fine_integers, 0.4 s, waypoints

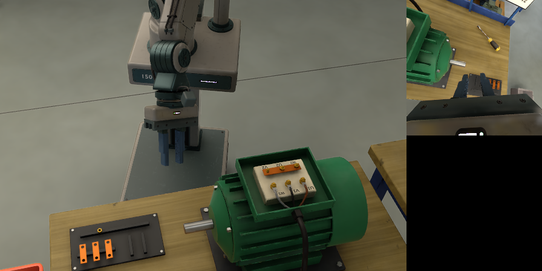R 652 85 305, 58 8 -81, 52 -80 30, 26. Camera 1323 197 1128, -67 -4 -74, -9 100 3
65173,8504,30473,27181,9454,9139,2595

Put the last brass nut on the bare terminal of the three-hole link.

67005,-4401,23016,28176,7521,6405,2495
